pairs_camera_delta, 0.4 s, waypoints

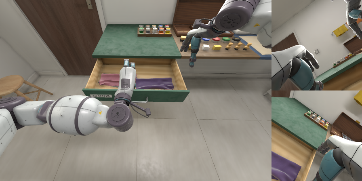R 277 -187 539, 0 63 78, 2 -78 63, 119, tips 21 -13 152, 30 130 154, 6 130 154. L -26 -87 521, 2 -33 94, 0 94 33, 43, tips 21 -26 153, 30 -90 155, 6 -90 155. Base. Camera 1222, 0 -62 -79

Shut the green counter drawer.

R: position x=+33 y=-3 z=-9 rotation rx=+0.3 ry=+0.1 rz=+0.1 thumb thumb_x=+0 thumb_y=+1 thumb_z=+0 index index_x=+0 index_y=+0 index_z=+0 middle middle_x=+0 middle_y=+0 middle_z=+0 | L: position x=+12 y=+54 z=-38 rotation rx=+15.1 ry=+0.1 rz=-0.6 grip=+1 thumb thumb_x=+0 thumb_y=+0 thumb_z=+0 index index_x=+0 index_y=+0 index_z=+0 middle middle_x=+0 middle_y=+0 middle_z=-1 | base forward=+0 left=+0 turn_left=+0.0
